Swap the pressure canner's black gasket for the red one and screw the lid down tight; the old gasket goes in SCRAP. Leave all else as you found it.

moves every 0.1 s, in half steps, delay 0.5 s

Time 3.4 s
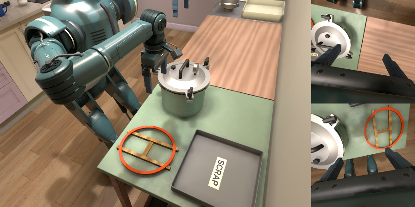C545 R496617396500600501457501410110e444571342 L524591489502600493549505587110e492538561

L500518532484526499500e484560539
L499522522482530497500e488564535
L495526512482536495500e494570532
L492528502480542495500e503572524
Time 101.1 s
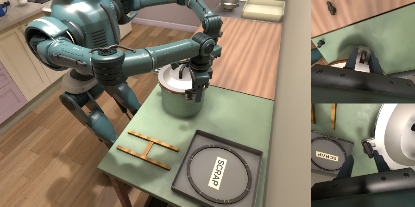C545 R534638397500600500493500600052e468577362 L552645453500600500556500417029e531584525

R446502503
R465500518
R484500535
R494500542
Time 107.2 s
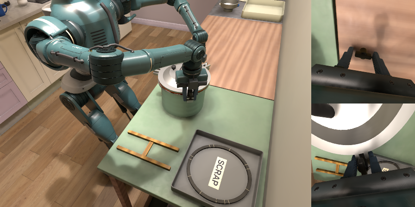C545 R528646403500600500600500508029e467575361 L550679492500600500553500585051e519593554

hold
hold
hold
L500484500
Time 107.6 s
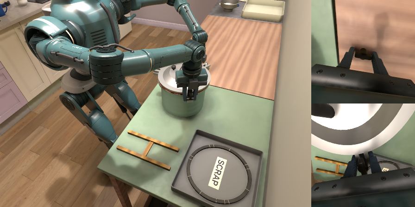C545 R528646403500600500600500508029e467575361 L550679492500600500553500585039e519593554

L500466500
L502436498
L502414498
L500400498e491464518
L500396498e489466515
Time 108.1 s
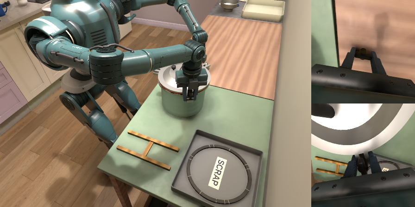C545 R528646403500600500600500508029e467575361 L549678492500600500553500585038e519593554

L500396498e491468510
L500396496500496502500
L503398486500486502500
L504406470500474500500
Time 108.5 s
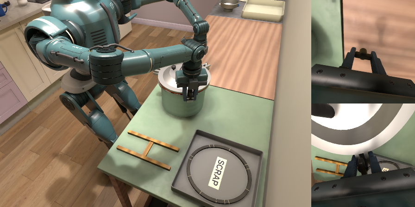C545 R528646403500600500600500508029e467575361 L550661492501600500553500585038e517587558

L507426442500450500500
L508450418500426500500e539470434
L509476402500412500500e542472420
L511494398500408498500
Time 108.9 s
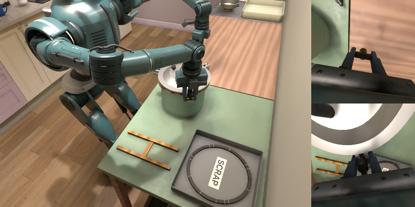C545 R528646403500600500600500508029e466576361 L550639491500600500549500587038e516581559

L511502400500410498500
L509502408500416498500
L506502432500436498500
L504500458498458498500
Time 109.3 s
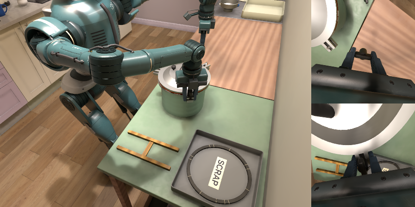C545 R528646403500600500600500508029e467575361 L551627476500600500502500600038e524575546

L503500480498480500500
hold
L500500500500500500500
hold
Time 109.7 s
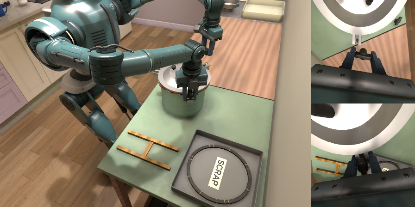C545 R528646403500600500600500508029e467575361 L552628457500600501447499584038e530573528

L500502500
L498514500e500498500
L496524498
L496528498
L498528500
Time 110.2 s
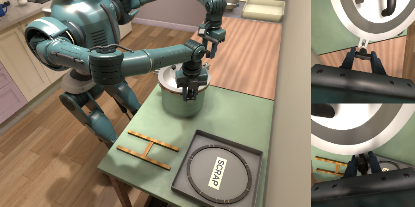C545 R528646403500600500600500508029e466575361 L553628454500600500439500579038e530573526

L500520500
L500512500
L500510500
L500510500
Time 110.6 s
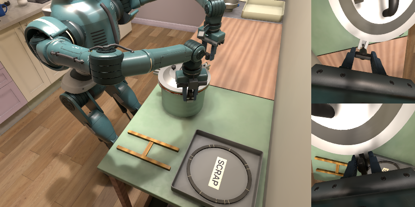C545 R528646403500600500600500508029e467575361 L552632454500600500439500579038e530574526

L500510500
L500510500
hold
hold
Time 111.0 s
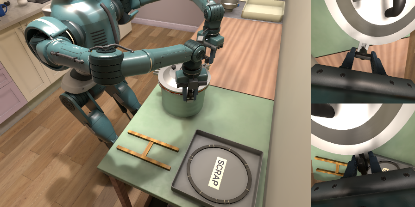C545 R528646403500600500600500508029e467575361 L552635454500600500439500579038e530576526

L500502502502538500500
L500502502500572500513
L500502500500556500500
L500500500
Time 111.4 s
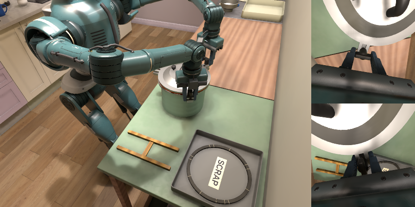C545 R528646403500600500600500508029e467575361 L552636454500600500439500579038e530576526

hold
L502500502
L518500507
L533500516e500492498
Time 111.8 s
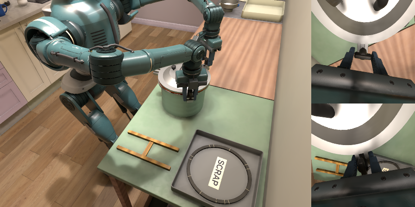C545 R528646403500600500600500508029e467575361 L552637454500600499469501595051e530577526

L527500523e497494510
L509500526500500500500
L493500514
L482500497
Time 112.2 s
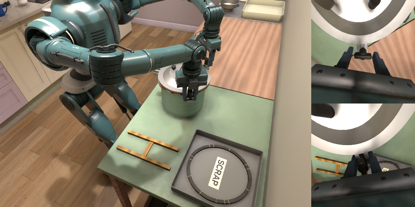C545 R528646403500600500600500508029e467575361 L554636454500600500470500595051e530578526

L461500484
L443500481
L444500491
L462498508
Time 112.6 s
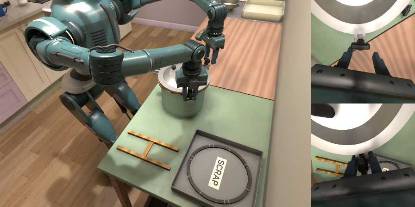C545 R528646403500600500600500508029e466575361 L556637459500600500470500595051e530577529

L477500527
L484500537
L496500540
L512500535
